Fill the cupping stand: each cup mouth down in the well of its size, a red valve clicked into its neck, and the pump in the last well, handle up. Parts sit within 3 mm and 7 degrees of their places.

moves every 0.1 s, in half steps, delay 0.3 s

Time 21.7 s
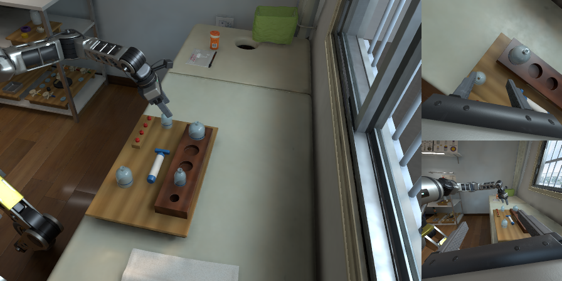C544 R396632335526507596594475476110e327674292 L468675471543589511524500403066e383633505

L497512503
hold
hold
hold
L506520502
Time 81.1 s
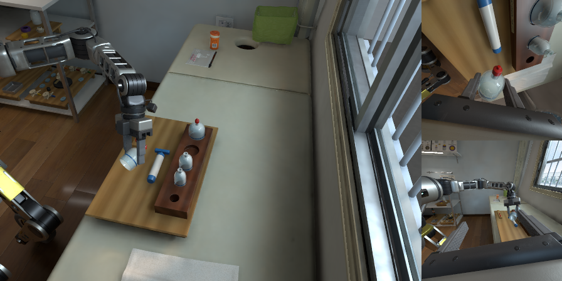C544 R392632344527507596594475475110e323675302 L454675409504591458570467436048e405626488

L527494531518516468500
L527496531518518468500
L527494531517518470500
L530494530517516470500
L530494530518516468500
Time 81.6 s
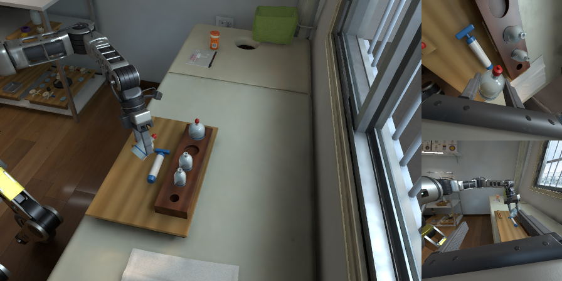C544 R392632344527507596594475475110e323675302 L461673418525592471549462421048e403624492

L530494530518516468500
L530494530517516470500
L530494530517516470500
L530496528517518470500
L532496529517518470500
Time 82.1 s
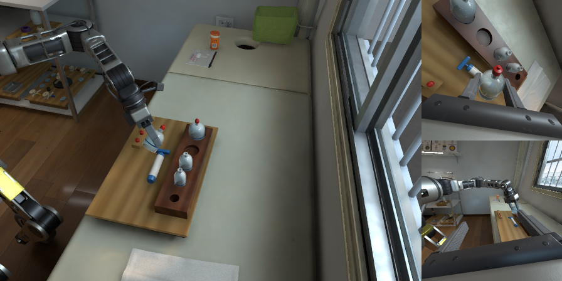C544 R392632344527507596594475475110e323675302 L469671426547586480525465409048e400625496

L535498527517516470500e489502513
L535498526518516468500e489500513
L539500522518518468500
L539504521517518470500
L542512513517516470500
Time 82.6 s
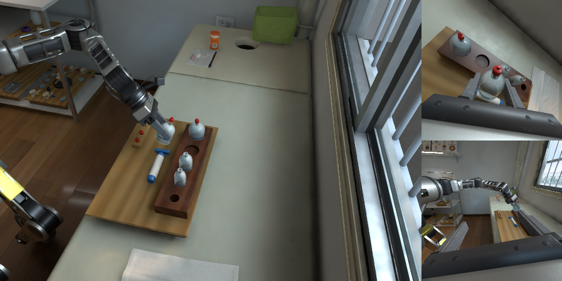C544 R392632344527507596594475475110e323675302 L477670433566573484502477403048e397626500

L545518506515516469500
L546526497514514473500
L543532492511510481500
L535534491506506489500
L523532496
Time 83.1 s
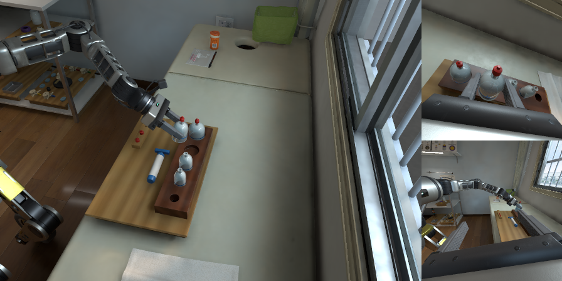C544 R392632344527507596594475475110e323675302 L489673437582555482482495402048e398629499

L511522498
L504514499
hold
hold
hold
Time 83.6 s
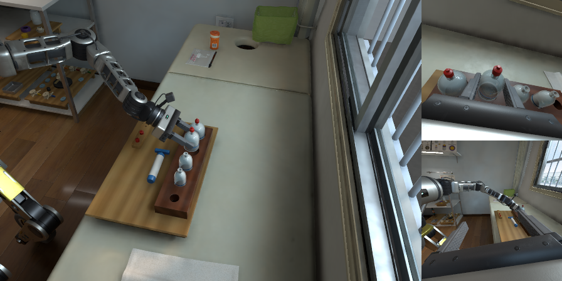C544 R392632344527507596594475475110e323675302 L495681435585550481478500402048e401632495

L498506499498500499500
L498512499499500497500
L497516501
L500514500
L500516500
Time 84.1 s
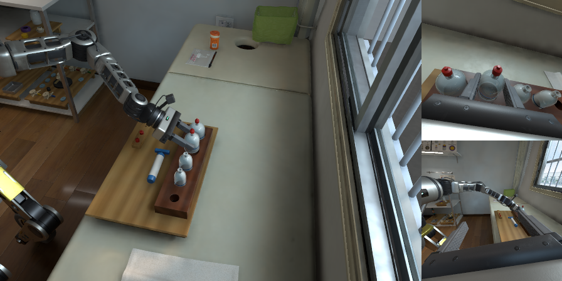C544 R392632344527507596594475475110e323675302 L495683435585549481478500402048e400633495

L500518500
L500516500
L500514500
L500510500
hold
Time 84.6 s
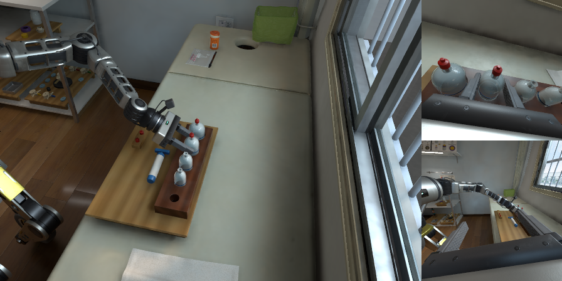C544 R392632344527507596594475475110e323675302 L495687435585549481478500402048e401635494

hold
L500504500500500500511
hold
hold
L500498500
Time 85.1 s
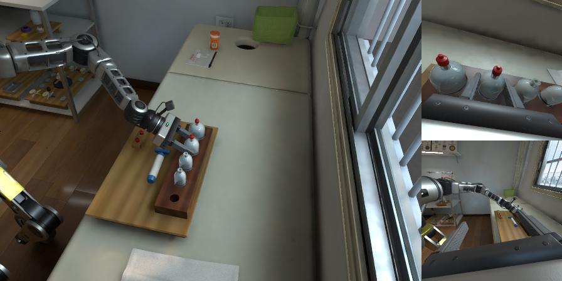C544 R392632344527507596594475475110e323675302 L495688435585549481478500402059e401636494

Le503492499
hold
hold
hold
hold
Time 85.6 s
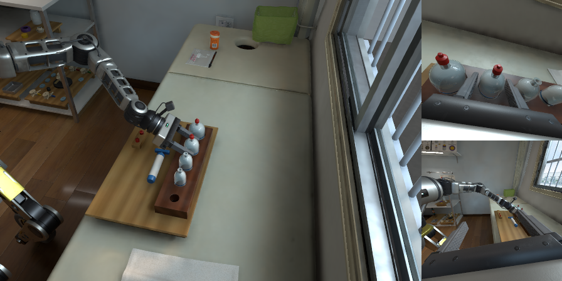C544 R392632344527507596594475475110e323675302 L495688435585548481478500402059e401635494

L483488505
L464476511499500502500
L443468522500494511500
L426472533501490522494
L419480537502486530500
L420490539502484535492
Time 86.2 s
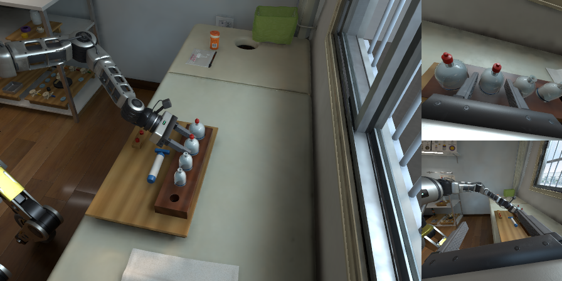C544 R392632344527507596594475475110e323675302 L488684438584551482480499402059e397633499

L423498538504484536500
L424502541504486537491
L424504541504484537500
L424506541504484537495
L424512541502484535500
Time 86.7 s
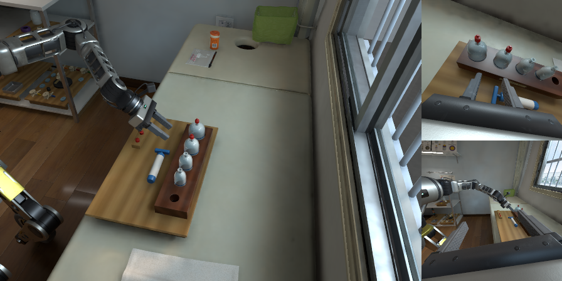C544 R392632344527507596594475475110e323675302 L469681447569572493492497400035e388629509

L426516539502486530500
L444518531503490522500
L463520519
L482518508501498504500
L494512504
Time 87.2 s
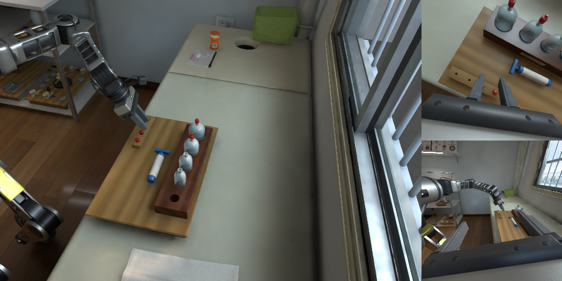C544 R392632344527507596594475475110e323675302 L450683457546589502506499400031e381628514

L499506502
hold
hold
hold
L504512501
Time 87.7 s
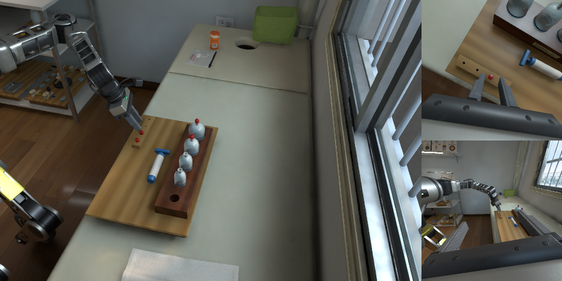C544 R392632344527507596594475475110e323675302 L446687459543590503508500400031e379629515

L508524501
L508530501
L506528500
L503524499
L500520500
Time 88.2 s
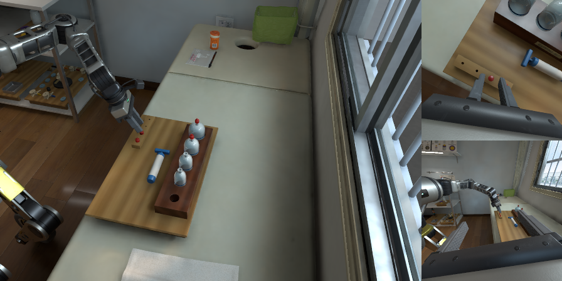C544 R392632344527507596594475475110e323675302 L447691459543590503508500400031e381629514

L500512500
hold
hold
L500500500500500500470
hold
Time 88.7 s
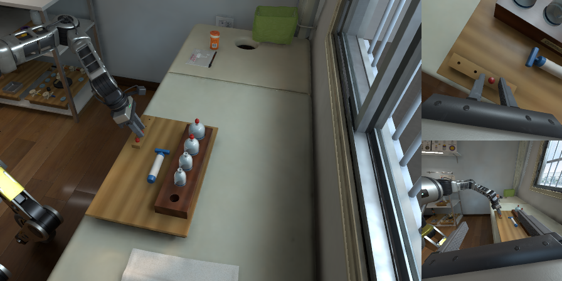C544 R392632344527507596594475475110e323675302 L448695459543590503508500400031e381630514

hold
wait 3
L500482500
L503466499
L510456489500502500500
L523458477499506502500e524490485
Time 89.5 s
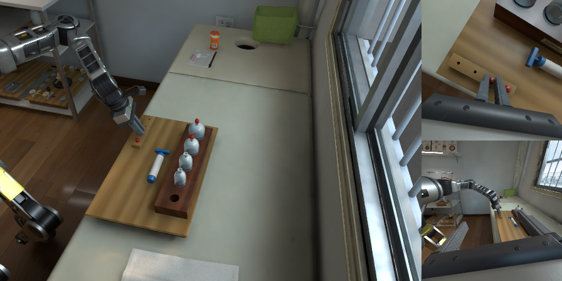C544 R392632344527507596594475475110e323675302 L448695459543590503508500400013e381629514

Re498496499 L541458457500510500500e543484469
L555458441500512500500
L564458434500514500500
L566460430500516500500
L566462428501518498500
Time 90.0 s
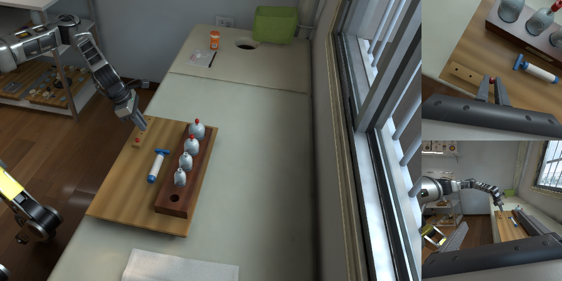C544 R392632344527507596594475475110e323674302 L454684453543590501502500400013e389627508

L566464428501518498500
L567466431499516497500e546482432
L566468430499514497500
L561474437501512498500
L551484446500510500500
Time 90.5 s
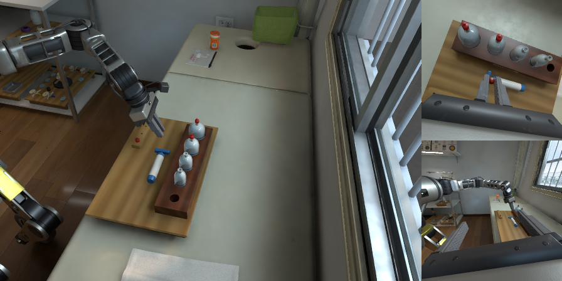C544 R392632344527507596594475475110e323674302 L472673434542591495487500401013e404623490

L537496462
L523506477
L510508489
L503508497
hold
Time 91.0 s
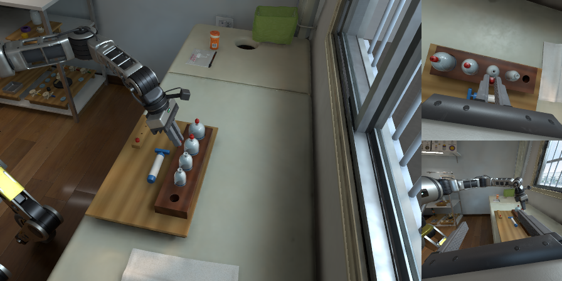C544 R392632344527507596594475475110e323675302 L485669420542590491479500402013e411622475

L502502501500502500500
hold
L500500500500500500500
hold
hold
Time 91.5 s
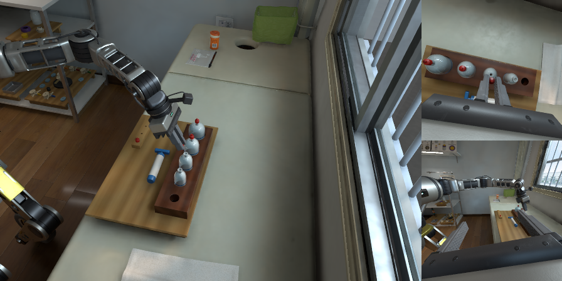C544 R392632344527507596594475475110e323675302 L486670419542590491478500402013e411622474

L511506500
L520514497
L515520495
L505522498
L500522500
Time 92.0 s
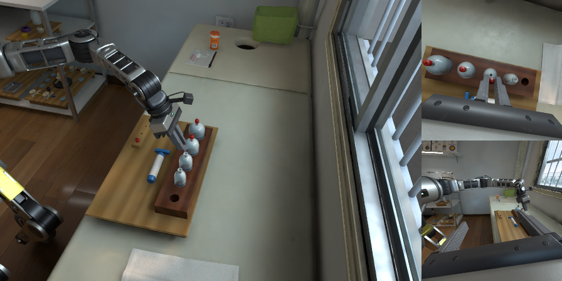C544 R392632344527507596594475475110e323675302 L488671419542590491479500402013e412623472

L499526502
L500532500
L498534499
L498532499
L497526501
